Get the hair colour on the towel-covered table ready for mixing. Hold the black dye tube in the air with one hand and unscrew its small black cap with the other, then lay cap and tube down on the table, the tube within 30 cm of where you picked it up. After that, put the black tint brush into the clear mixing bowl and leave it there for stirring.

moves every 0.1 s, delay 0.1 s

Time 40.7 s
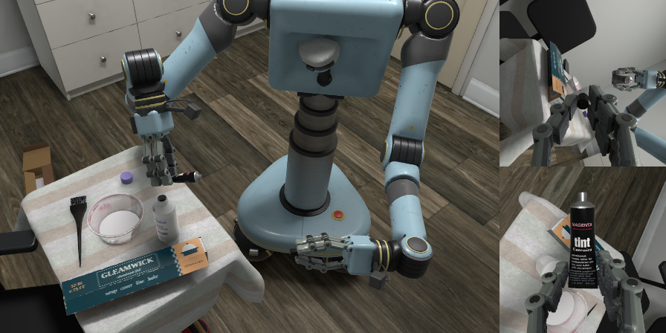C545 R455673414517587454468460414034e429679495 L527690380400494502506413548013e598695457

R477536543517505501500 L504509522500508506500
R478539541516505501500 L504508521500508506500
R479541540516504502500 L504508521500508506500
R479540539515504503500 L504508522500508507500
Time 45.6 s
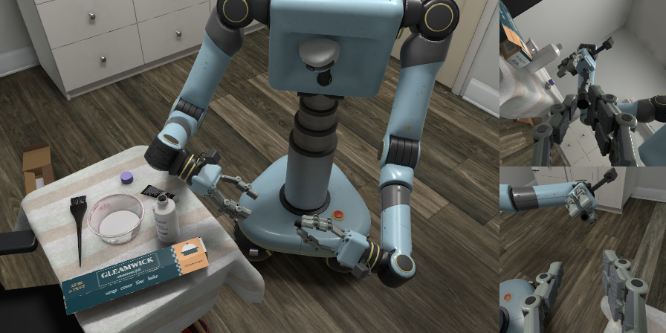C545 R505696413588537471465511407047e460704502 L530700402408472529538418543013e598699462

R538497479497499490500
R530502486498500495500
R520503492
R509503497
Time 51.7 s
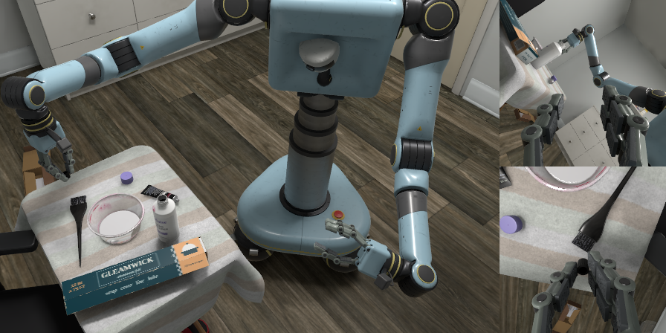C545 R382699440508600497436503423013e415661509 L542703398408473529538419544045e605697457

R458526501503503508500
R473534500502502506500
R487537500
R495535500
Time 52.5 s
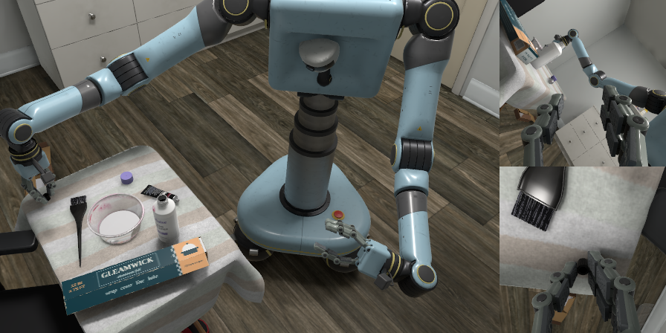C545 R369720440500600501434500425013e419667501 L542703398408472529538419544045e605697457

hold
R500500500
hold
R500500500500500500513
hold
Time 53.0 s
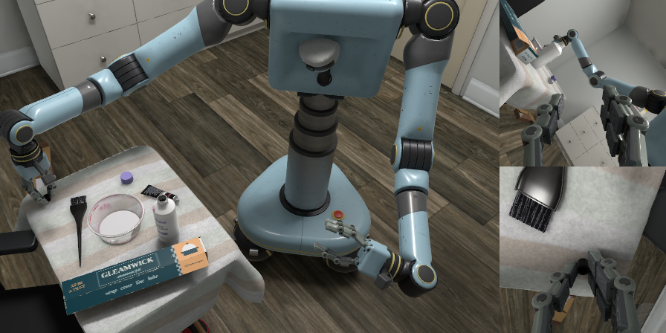C545 R369720440500600501434500425014e420667501 L542703398408472529538419544045e605697457

hold
hold
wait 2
R502487498500501500500
R506477493500503499497
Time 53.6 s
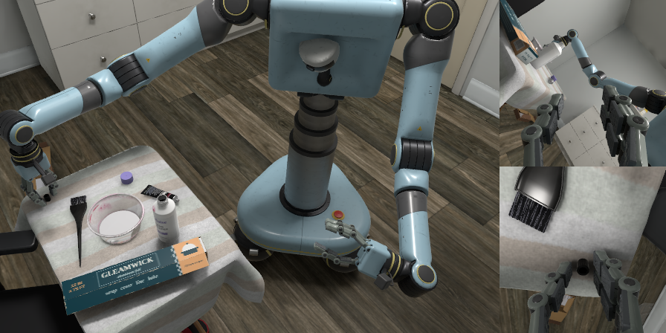C545 R369720440500600501434500425027e419667501 L542703398408472529538419544045e605697457

R516477479501509498500
R527487466502514496493
R533493457503518495500
R534493456503519495500
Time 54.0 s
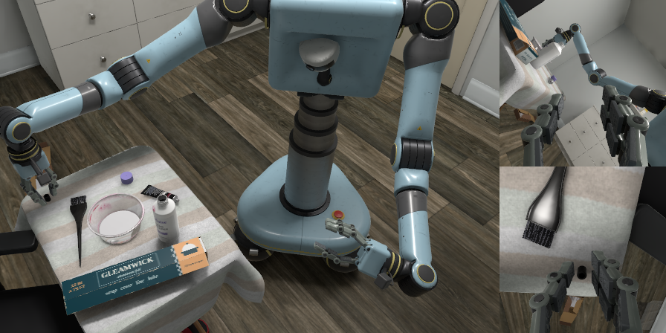C545 R377713430504600502424504435019e424666489 L542703398408472529538419544045e605697457

R534492455502519495500
R534492455502518496500
R532493459502517496500
R528494464502515496497
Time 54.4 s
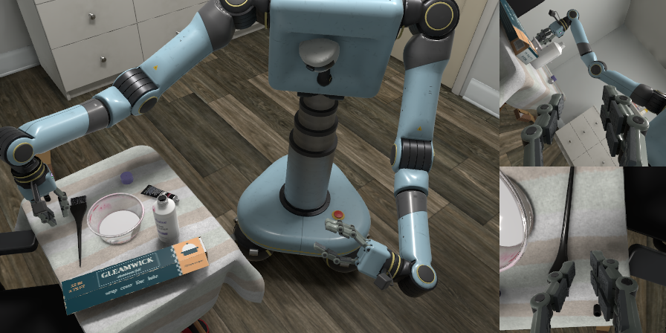C545 R391710412511599504410512458019e433660471 L542703398408472529538419544045e605697457

R519495474501511497500
R512496483500507499500
R505498493500503500500
hold
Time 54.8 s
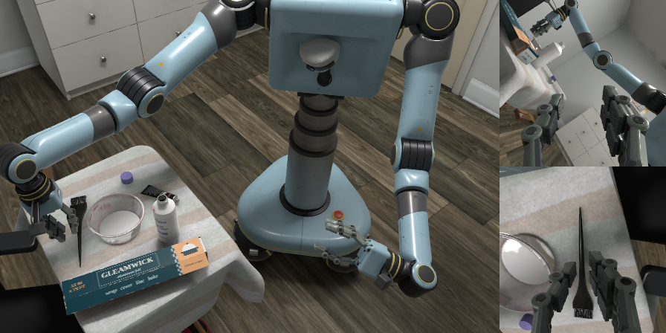C545 R398708403515599504406516471016e437654463 L542703398408472529538419544045e605697457

hold
R500499500
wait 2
R503508500499500503500
R507517499498499505500
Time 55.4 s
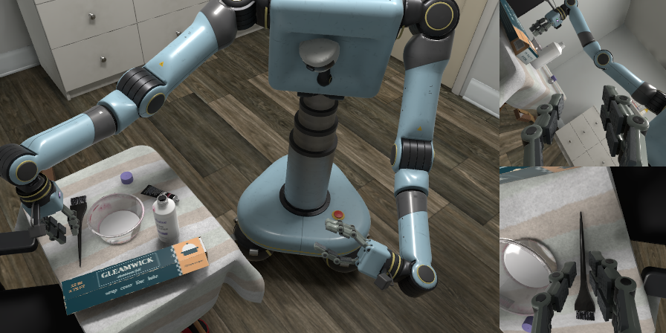C545 R398708402515599504406515471016e438655464 L542703398408472529538419544045e605697457

R508524500
R505524500499500502500
R503521501
R502518500500500500500
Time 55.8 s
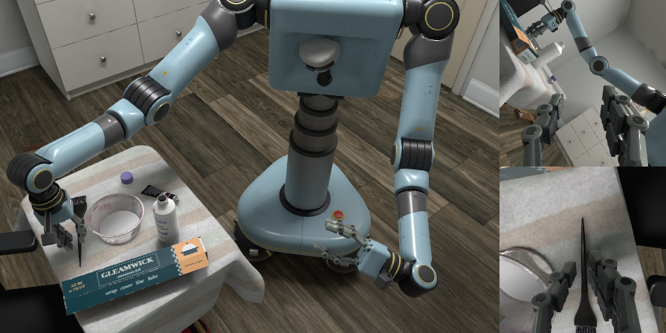C545 R401718402510599503405510470016e439664467 L542703398408472529538419544045e605697457

R501513500
R501509500
hold
R500502501
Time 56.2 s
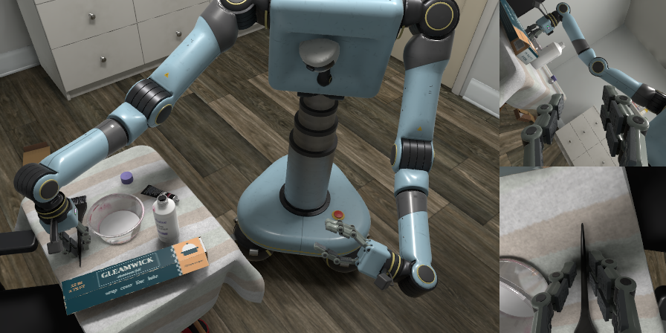C545 R401722402510599503405510470016e440664466 L542703398408472529538419544045e605697457

hold
hold
R500502501500500500492
R500502501500500500492
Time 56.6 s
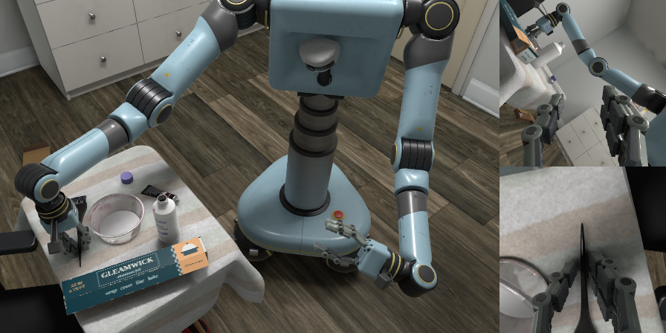C545 R401722402510600503405510470014e440664466 L542703398408472529538419544045e605697457

R501502501500500500493
hold
hold
hold
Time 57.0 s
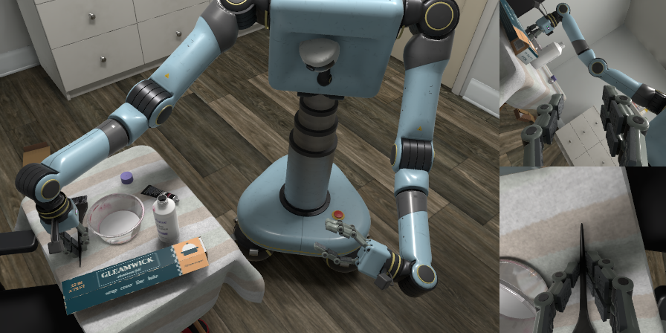C545 R401723402509600502405509470008e440664467 L542703398408472529538419544045e605697457

hold
hold
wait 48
R501492501
R501482501
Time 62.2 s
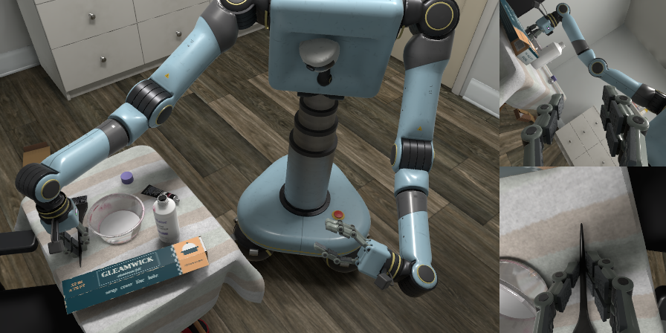C545 R401722402509600503405510470008e440665467 L542703398408472529538419544045e605697457

R500468500
R502459499499500499500
R511453495494502498500
R520452491490503497500
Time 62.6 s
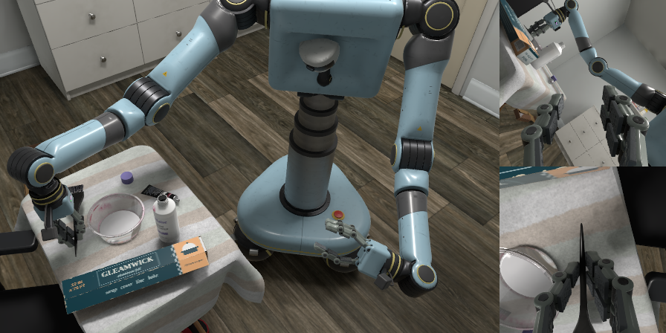C545 R403707401510599499405510471008e438664468 L542703398408472529538419544045e605697457

R526453489487503496500
R529456487485503495500
R532463485483504495500
R533472484482504495500
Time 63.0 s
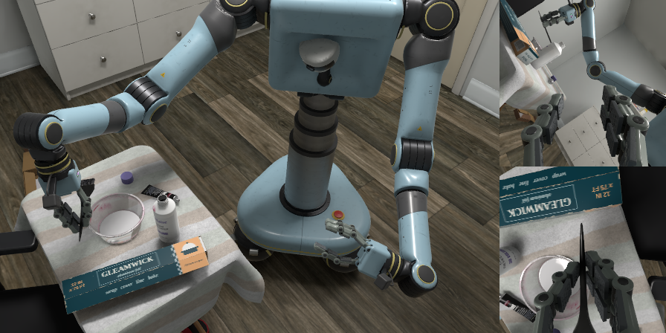C545 R414689396514596478404508474008e435668474 L542703398408472529538419544045e605697457

R534486484482504495500
R533499486483504494500
R524515491488503495500
R512527497493501497500
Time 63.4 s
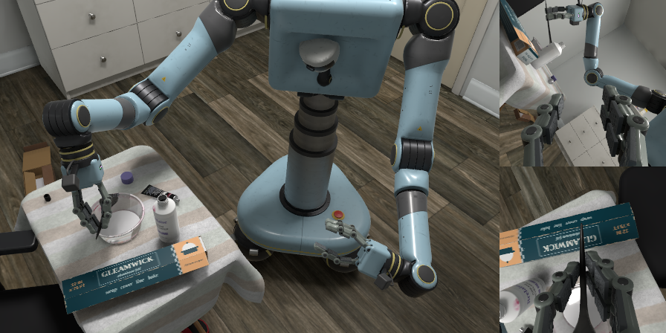C545 R426688390518588457403508477008e435676482 L542703398408472529538419544045e605697457

R504532502
R501530504
R500522504
R500516503
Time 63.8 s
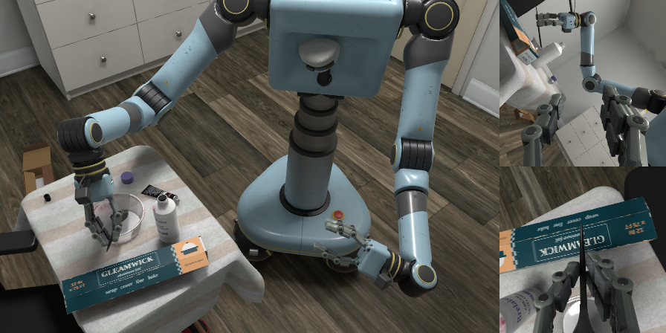C545 R427700391519587455403509477008e435681488 L542703398408472529538419544045e605697457

R499508502
hold
hold
hold
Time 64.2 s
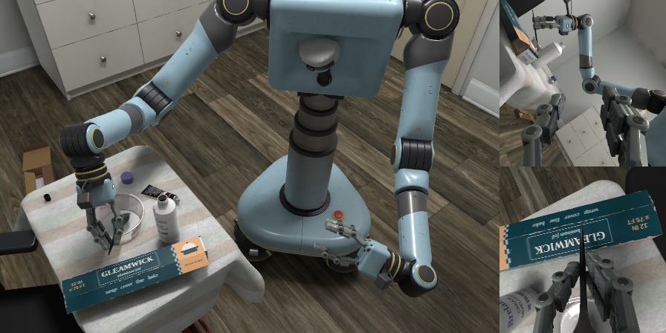C545 R427702392519587454403509477008e435681489 L542703398408472529538419544045e605697457

hold
R501499500500500500513
hold
hold
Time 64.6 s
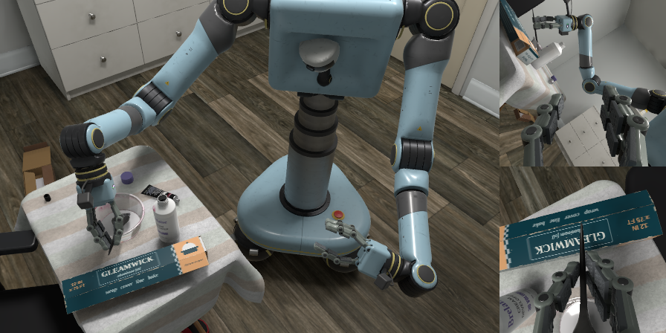C545 R427702392519587455403509477015e435681489 L542703398408472529538419544045e605697457

R500500501
hold
hold
hold
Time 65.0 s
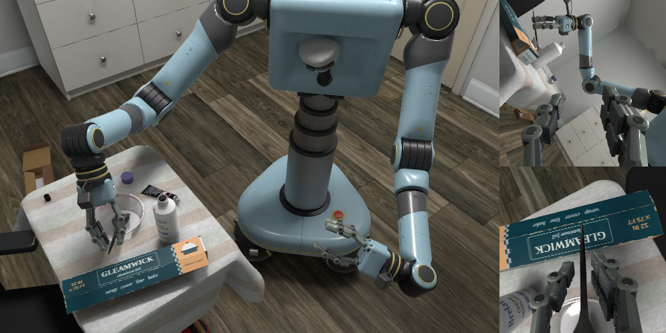C545 R427702392519587455403509477021e435681489 L542703398408472529538419544045e605697457

hold
R498489505
R496477509499500500513
R496464507496500502500
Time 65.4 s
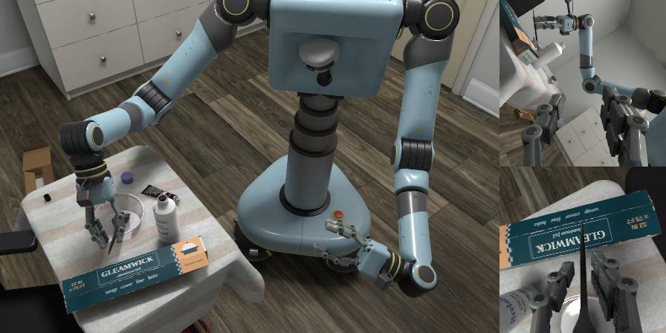C545 R426698393519587454403509477022e433680490 L542703398408472529538419544045e605697457

R499457500493500504523
R502456495491500505500
R502462493491500504506
R501473495494500503500
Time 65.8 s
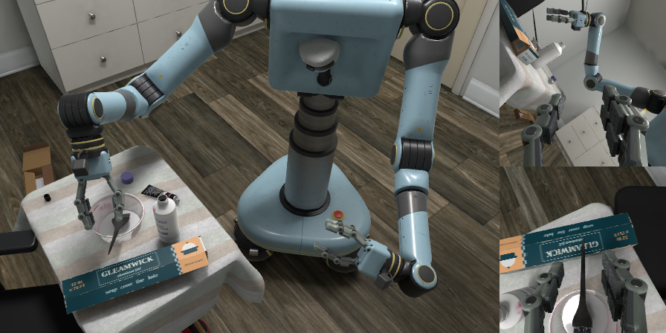C545 R426681392514582445403501477050e430676490 L542703398408472529538419544045e605697457

R501482496496500502500
R502491498
R501497499
R500499500
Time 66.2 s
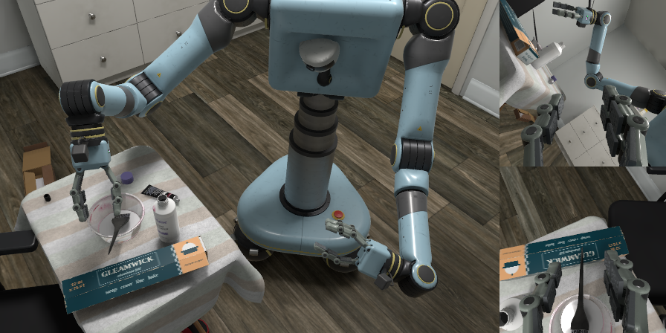C545 R426676391512580442403498477050e429675489 L542703398408472529538419544045e605697457

hold
hold
hold
hold
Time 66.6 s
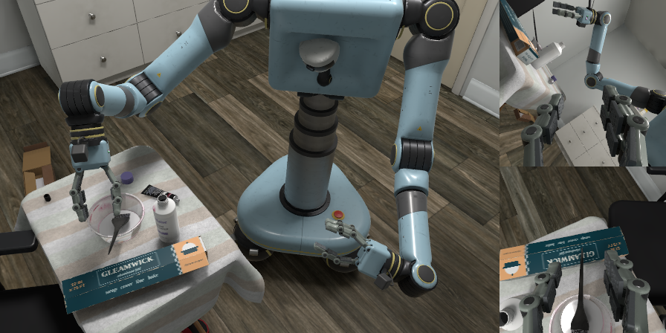C545 R426676391512580442403498477050e429675489 L542703398408472529538419544045e605697457

hold
hold
hold
hold
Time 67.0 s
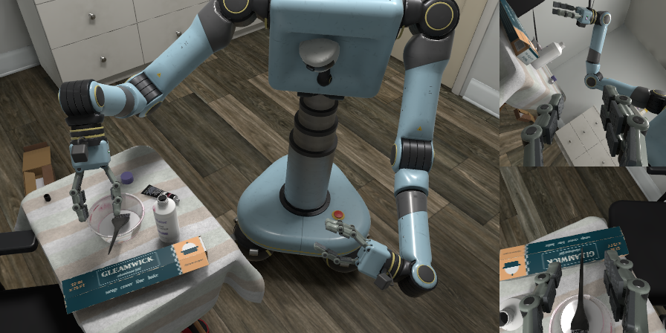C545 R426676391512580442403498477050e429675489 L542703398408472529538419544045e605697457

hold
hold
hold
hold
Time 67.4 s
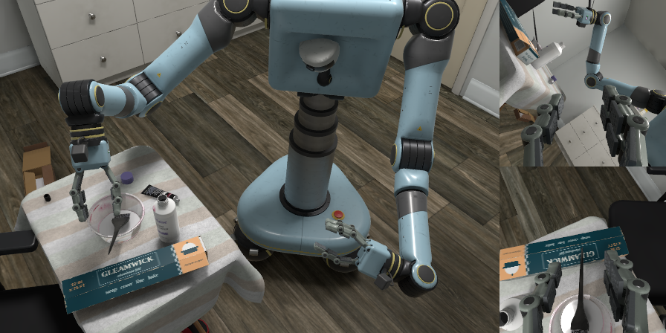C545 R426676391512580442403498477050e429675489 L542703398408472529538419544045e605697457

hold
hold
hold
hold
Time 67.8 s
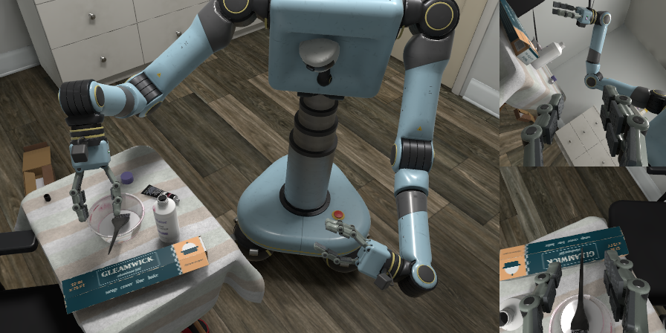C545 R426676391512580442403498477050e429675489 L542703398408472529538419544045e605697457

done
